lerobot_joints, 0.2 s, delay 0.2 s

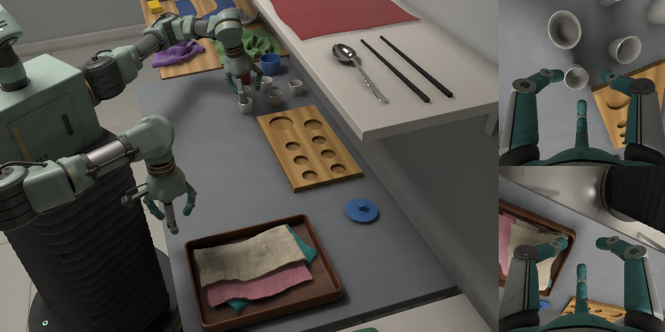R joints 105 4 -94 88 -109 105 90, 461 60 114, 0 0 -100, -76 64 0, 50, tips 0 -33 147, 29 16 146, -29 17 146. L joints 104 115 -88 119 -143 127 22, 208 609 80, 7 16 -98, 42 89 17, 62, tips 0 39 147, 34 -19 147, -34 -19 147. Torso joints 242. Base. Camera 1114 -369 899, -52 55 -65, 76 64 -6
{"right_j1.pos": 104.6, "right_j2.pos": 4.4, "right_j3.pos": -94.4, "right_j4.pos": 88.5, "right_j5.pos": -108.7, "right_j6.pos": 105.4, "right_j7.pos": 90.0, "right_grip.pos": 35, "right_thumb_x.pos": 0.0, "right_thumb_y.pos": -33.2, "right_thumb_z.pos": 146.7, "right_index_x.pos": 28.6, "right_index_y.pos": 16.4, "right_index_z.pos": 146.3, "right_middle_x.pos": -29.1, "right_middle_y.pos": 16.5, "right_middle_z.pos": 146.2, "left_j1.pos": 103.5, "left_j2.pos": 114.5, "left_j3.pos": -87.7, "left_j4.pos": 119.0, "left_j5.pos": -142.7, "left_j6.pos": 127.2, "left_j7.pos": 22.0, "left_grip.pos": 44, "left_thumb_x.pos": 0.0, "left_thumb_y.pos": 39.2, "left_thumb_z.pos": 146.9, "left_index_x.pos": 33.8, "left_index_y.pos": -19.5, "left_index_z.pos": 146.5, "left_middle_x.pos": -33.8, "left_middle_y.pos": -19.3, "left_middle_z.pos": 146.6, "t1.pos": 242.4, "forward.pos": 0.0, "left.pos": 0.0, "turn_left.pos": 0.0}

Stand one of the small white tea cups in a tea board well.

{"right_j1.pos": 104.6, "right_j2.pos": 4.4, "right_j3.pos": -94.4, "right_j4.pos": 88.4, "right_j5.pos": -108.7, "right_j6.pos": 105.4, "right_j7.pos": 89.9, "right_grip.pos": 36, "right_thumb_x.pos": 0.0, "right_thumb_y.pos": -33.3, "right_thumb_z.pos": 146.2, "right_index_x.pos": 28.3, "right_index_y.pos": 16.4, "right_index_z.pos": 146.3, "right_middle_x.pos": -29.0, "right_middle_y.pos": 16.5, "right_middle_z.pos": 146.2, "left_j1.pos": 104.4, "left_j2.pos": 115.3, "left_j3.pos": -89.9, "left_j4.pos": 119.8, "left_j5.pos": -142.5, "left_j6.pos": 125.4, "left_j7.pos": 23.2, "left_grip.pos": 44, "left_thumb_x.pos": 0.0, "left_thumb_y.pos": 39.5, "left_thumb_z.pos": 146.8, "left_index_x.pos": 33.8, "left_index_y.pos": -19.6, "left_index_z.pos": 146.5, "left_middle_x.pos": -33.8, "left_middle_y.pos": -19.5, "left_middle_z.pos": 146.5, "t1.pos": 242.4, "forward.pos": 0.0, "left.pos": 0.0, "turn_left.pos": 0.0}
